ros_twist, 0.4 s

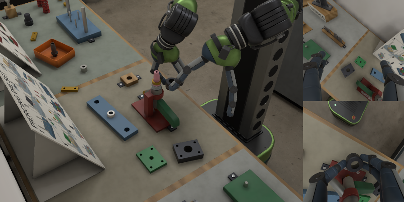R 499 139 73, -11 17 -98, -53 82 21, 31, tips 0 -24 144, 12 23 146, -12 25 146. L 612 391 252, 61 20 -77, 51 -84 19, 126, tips 0 75 145, 12 -74 147, -12 -74 147. Base. Camera 1070 819 823, -43 -59 -69, -81 59 0

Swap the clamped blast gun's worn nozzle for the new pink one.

right_twist: {linear: {x: 0.012, y: 0.004, z: 0.244}, angular: {x: -0.02, y: -0.02, z: 0.20}}
right_gripper: {position: 0.016}
right_thumb: {thumb_x: 0.000, thumb_y: 0.000, thumb_z: 0.000}
right_index: {index_x: 0.000, index_y: 0.000, index_z: 0.000}
right_middle: {middle_x: 0.000, middle_y: 0.000, middle_z: 0.000}
left_twist: {linear: {x: 0.000, y: 0.000, z: 0.000}, angular: {x: 0.00, y: 0.00, z: 0.00}}
left_gripper: {position: 0.126}
left_thumb: {thumb_x: 0.000, thumb_y: 0.000, thumb_z: 0.000}
left_index: {index_x: 0.000, index_y: 0.000, index_z: 0.000}
left_middle: {middle_x: 0.000, middle_y: 0.000, middle_z: 0.000}
cmd_vel: {linear: {x: 0.000, y: 0.000}, angular: {z: 0.000}}
